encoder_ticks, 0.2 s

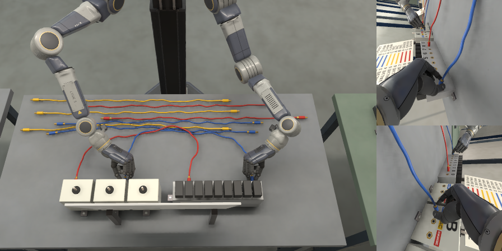R joints 32 91 -131 63 25 20 16, 680 -150 60, 71 3 -70, 1 100 4, 9, tips 15 29 124, 15 64 125, 7 43 74, -10 40 66, -21 39 59. L joints 32 51 -13 41 66 -76 -136, 681 327 53, 71 -4 -70, 1 100 -5, 3, tips 15 -34 125, 16 -59 127, 6 -44 74, -10 -40 66, -21 -39 60. Torso joints 607. Base. Camera 1076 81 1202, -47 1 -88, 1 100 0
2411,3078,555,2761,2334,2277,2234,9,15,29,124,15,64,125,7,43,74,-10,40,66,-21,39,59,2414,2633,1899,2519,2803,1188,504,3,15,-34,125,16,-59,127,6,-44,74,-10,-40,66,-21,-39,60,607,0,0,2048

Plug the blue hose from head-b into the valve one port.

2411,3078,555,2761,2334,2277,2234,9,14,30,124,15,64,125,7,43,74,-10,40,66,-21,39,59,2414,2633,1900,2518,2803,1188,503,0,17,-57,116,20,-37,116,6,-44,71,-10,-40,63,-21,-39,57,607,0,0,2048
